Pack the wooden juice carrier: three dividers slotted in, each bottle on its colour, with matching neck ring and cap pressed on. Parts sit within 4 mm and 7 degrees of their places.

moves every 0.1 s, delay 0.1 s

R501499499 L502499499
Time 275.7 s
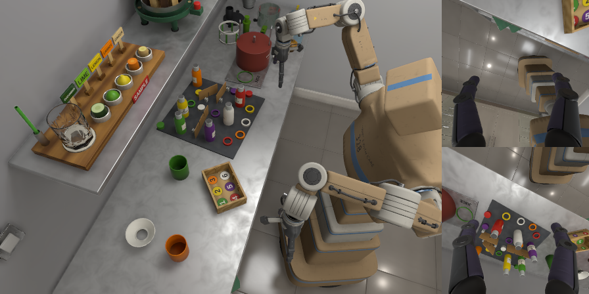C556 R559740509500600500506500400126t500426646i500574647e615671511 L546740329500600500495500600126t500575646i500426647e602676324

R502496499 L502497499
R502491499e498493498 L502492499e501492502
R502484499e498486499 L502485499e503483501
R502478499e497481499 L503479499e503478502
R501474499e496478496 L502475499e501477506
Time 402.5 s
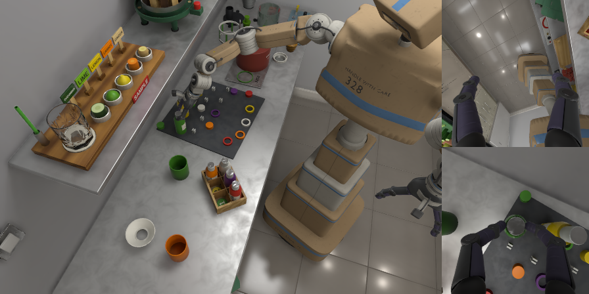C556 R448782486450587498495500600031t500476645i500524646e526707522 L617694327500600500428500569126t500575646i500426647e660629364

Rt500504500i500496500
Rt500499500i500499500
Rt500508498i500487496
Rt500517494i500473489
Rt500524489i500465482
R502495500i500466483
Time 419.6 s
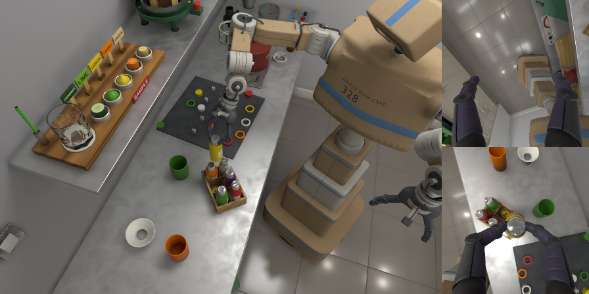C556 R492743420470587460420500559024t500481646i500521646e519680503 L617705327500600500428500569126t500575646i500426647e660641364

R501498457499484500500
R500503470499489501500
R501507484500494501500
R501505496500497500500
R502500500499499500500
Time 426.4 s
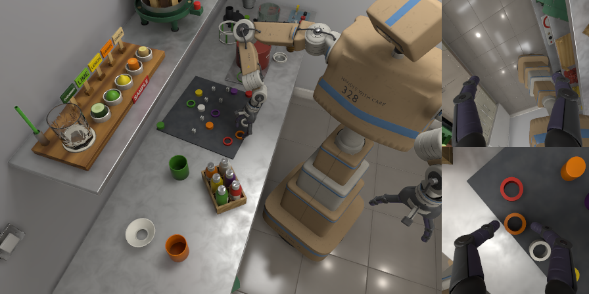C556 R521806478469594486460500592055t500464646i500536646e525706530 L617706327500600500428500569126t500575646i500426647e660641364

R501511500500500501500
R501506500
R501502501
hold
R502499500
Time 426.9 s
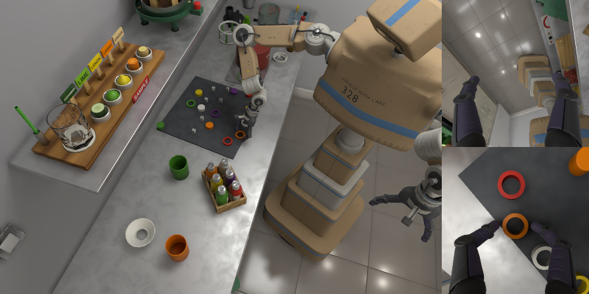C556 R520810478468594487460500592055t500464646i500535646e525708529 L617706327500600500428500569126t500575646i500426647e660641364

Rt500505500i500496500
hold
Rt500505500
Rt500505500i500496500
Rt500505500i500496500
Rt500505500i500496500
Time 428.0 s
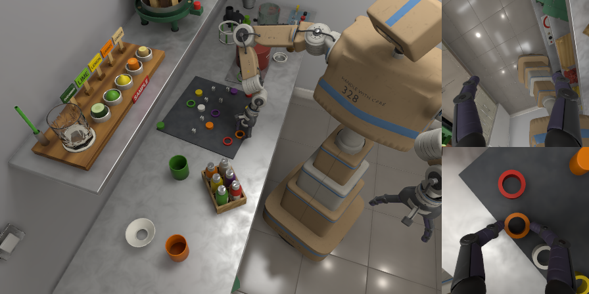C556 R521810478468594486460500592042t500473646i500532646e525708529 L617706327500600500428500569126t500575646i500426647e660641364

R501494501i500465486
R501487500t500526490i500464486
R501477500
R500466498e498484502
R498458493500499500500e496480497
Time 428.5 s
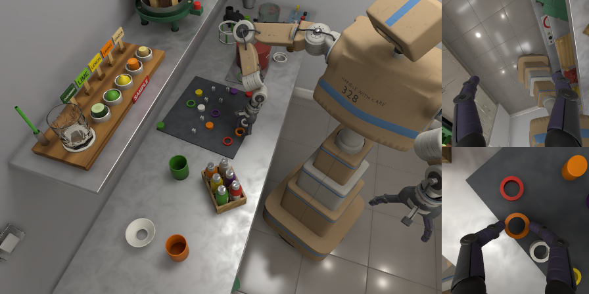C556 R520801478468594486460500592039t500475645i500531646e525703531 L617705327500600500428500569126t500575646i500426647e660641364

R494452487500498500500e495480492
R489455480501497500500e492484486
R485460473501495500500
R482467464501492500500
R480474460501489500500
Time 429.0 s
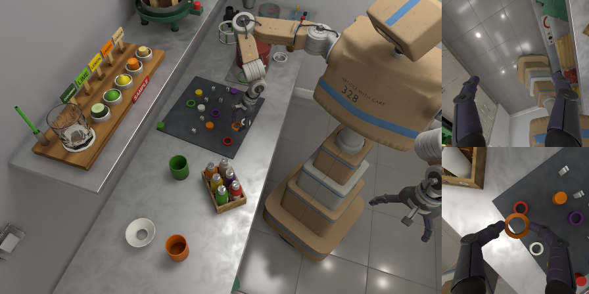C556 R513780465470594483452500588039t500475645i500531646e521695524 L617706327500600500428500569126t500575646i500426647e660641364

R478481457501487500500
R477486456500486501500
R476490455499485501500
R477492455499485500500
R477494455500486500500e496495462
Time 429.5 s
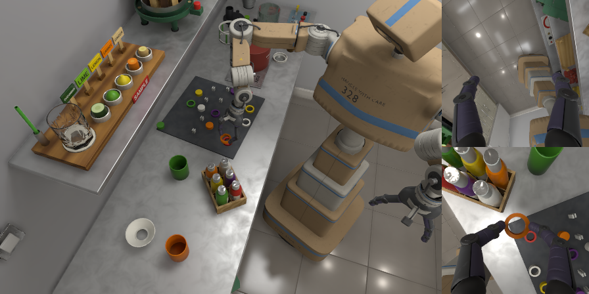C556 R500773441476594477431500572039t500475645i500531646e518692508 L617705327500600500428500569126t500575646i500426647e660641364

R477494455500486501500
R477494456499488501500
R479494459499490501500
R483496469499493501500
R489498480499496501500
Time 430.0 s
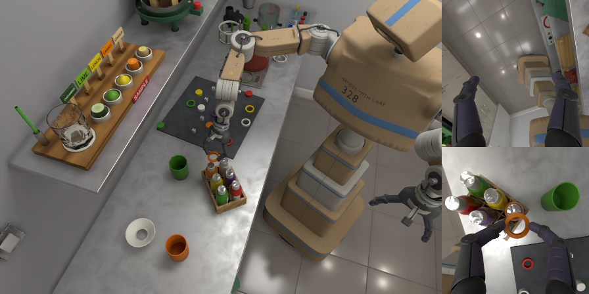C556 R488771419481594472417500556039t500475645i500531646e519691487 L617706327500600500428500569126t500575646i500426647e660641364

R496502491
R500504498
hold
hold
hold
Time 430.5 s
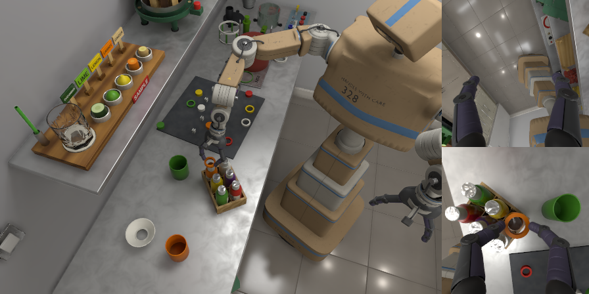C556 R486773416481594471417500555039t500475645i500531646e520691485 L617705327500600500428500569126t500575646i500426647e661641364

hold
hold
R503499501
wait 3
R503501500
R504504499501500501500
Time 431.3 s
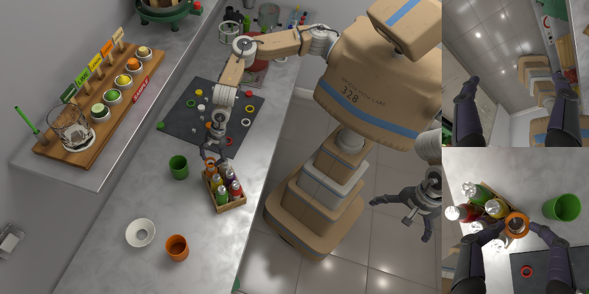C556 R487773416481594472417500555039t500475645i500531646e520692485 L617705327500600500428500569126t500575646i500426647e660641364

R504507499
R503509499
R502512500
R502515501
R502514501
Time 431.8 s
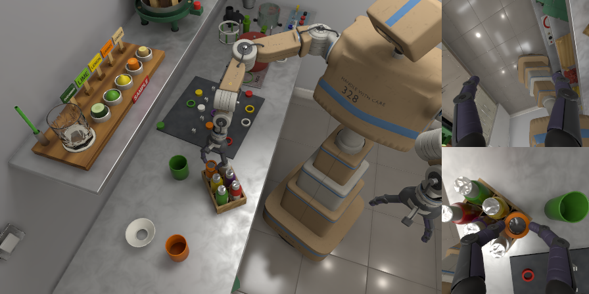C556 R487779416480594473417499556039t500475645i500531646e520694483 L617705327500600500428500569126t500575646i500426647e660641364

R502509501
R502504502
hold
hold
hold
Rt500513497i500480495
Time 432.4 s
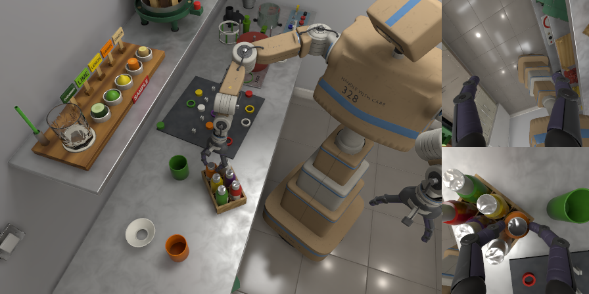C556 R488783416480594472417499555040t500474646i500531646e520697483 L617705327500600500428500569126t500575646i500426647e660641364

Rt500499500i500499500
Rt500498500i500502500
Rt500496500i500504500
Rt500492500i500506500
Rt500491500
Rt500494500i500501500
hold
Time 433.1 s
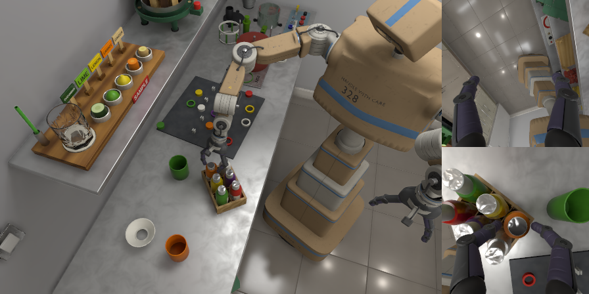C556 R488783416480594472417499555056t500465646i500537646e520697483 L617705327500600500428500569126t500575646i500426647e660641364

R502494500t500497500i500501500
R501488500
R500481505t500500501i500499500
R499475513500501500500t500502500
R496478525500503500500t500502500
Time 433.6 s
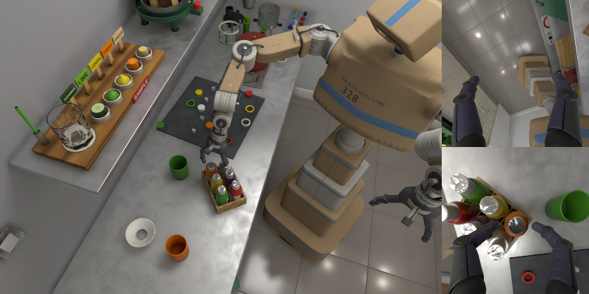C556 R487778417480594472417499556058t500462646i500537646e519693486 L617706327500600500428500569126t500575646i500426647e660641364

R491488539500505500500
R489499548500507500500
R488507550500508499500
R488511551500509499500
R489513550500510500500
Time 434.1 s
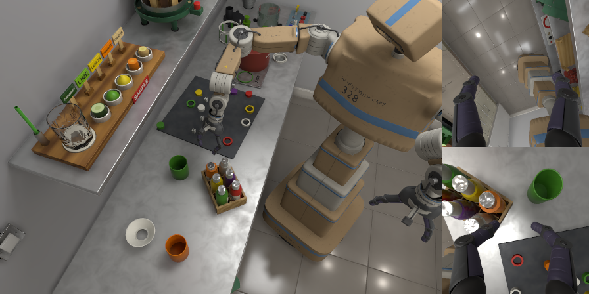C556 R482775437478594474423499564056t500464646i500536646e518693503 L617705327500600500428500569126t500575646i500426647e660641364

R489513548500510500500
R489513549500511500500
R489513549500511500500
R489513550500512500500
R489513549500512500500
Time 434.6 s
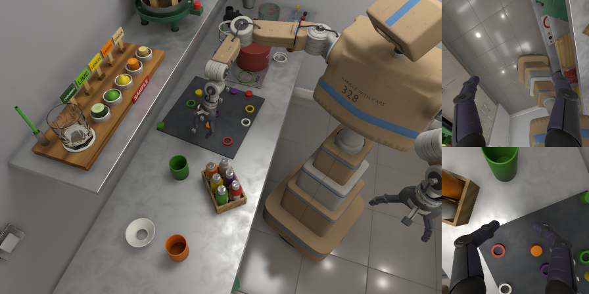C556 R474784467473594479439500579056t500464646i500536646e522696525 L617705327500600500428500569126t500575646i500426647e660641364

R488513550500512501500
R488513549500511501500
R489513549500511500500
R489513549500511500500
R489513548500510501500
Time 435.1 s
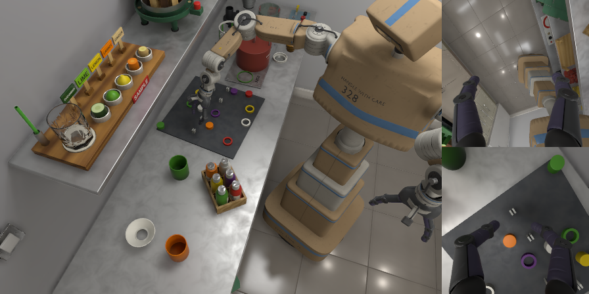C556 R468792492470594485456500590056t500464646i500536646e525698534 L617705327500600500428500569126t500575646i500426647e660641364

R488513549501510501500
R488513550500509500500
R489512548500508500500
R490511546500507501500
R492509538500505501500
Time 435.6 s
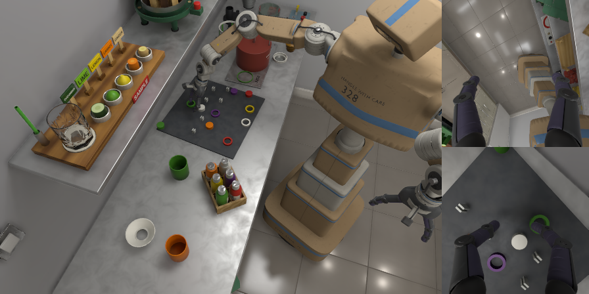C556 R461800518468594490472500596056t500464646i500536646e528701538 L617705327500600500428500569126t500575646i500426647e660641364

R495506525
R498502512501501500500
R500499505
hold
hold
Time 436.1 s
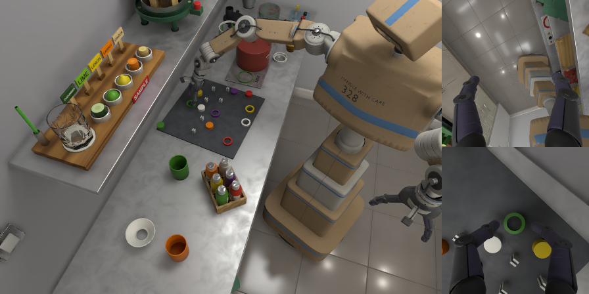C556 R457803531467594492477500597056t500464646i500536646e527704536 L617706327500600500428500569126t500575646i500426647e660641363

hold
hold
R502498499
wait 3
R502505499
R502512499500501501500
R502513500
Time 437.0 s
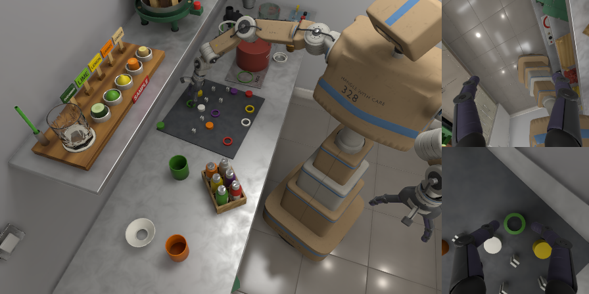C556 R457805530467594493477500597056t500464646i500536646e527705535 L617705327500600500428500569126t500575646i500426647e660641363

R502511500
R502506500
hold
hold
hold
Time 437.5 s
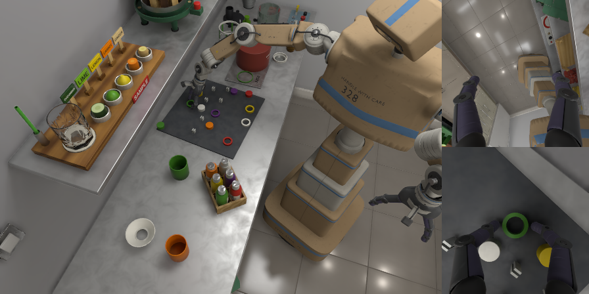C556 R458810530466594493478499597056t500464646i500536646e527709533 L617706327500600500428500569126t500575646i500426647e660641363

Rt500505500i500495500
hold
Rt500505500i500495500
R502498500t500505500i500495500
Rt500505500i500495500
Rt500505500i500495500
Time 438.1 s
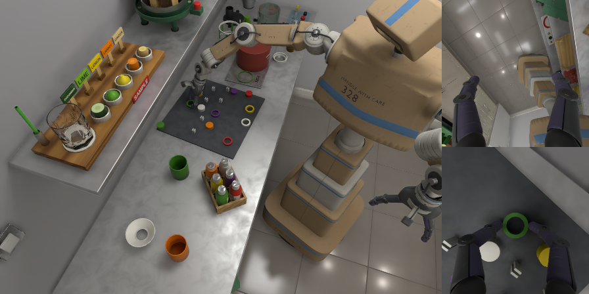C556 R457810530466594493478499597044t500470646i500530646e527709533 L617706327500600500428500569126t500575646i500426647e660641363

Rt500505499i500493499
Rt500514496i500479494
Rt500523491i500466486
Rt500525491i500464485
R502497500t500526490i500463484
R502493500
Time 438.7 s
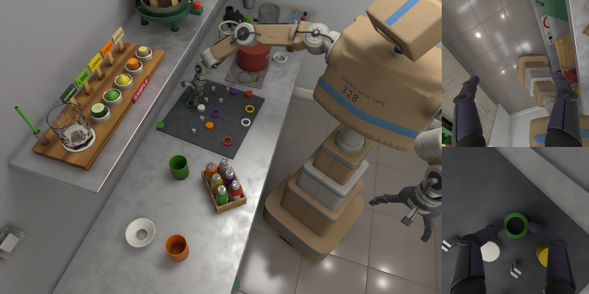C556 R457810530466594493478499597039t500472646i500528646e527709533 L617706327500600500428500569126t500575646i500426647e660641364

R502487499
R502482498
R503479494499499500500
R507480481500497500500
R511483468500496500500
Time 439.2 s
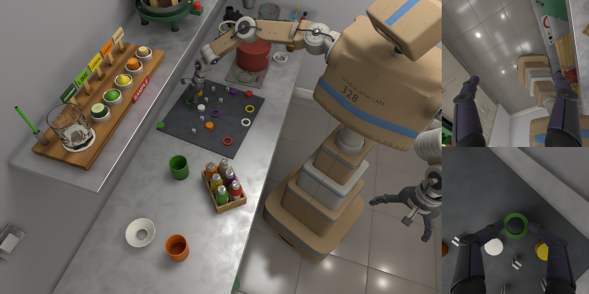C556 R458803528466594492477500597039t500473645i500528646e528702538 L617705327500600500428500569126t500575646i500426647e660641363

R514484458500495500500
R515484453500493499500
R515483451500492499500e495492492
R516484451500492500500
R516484452500491500500
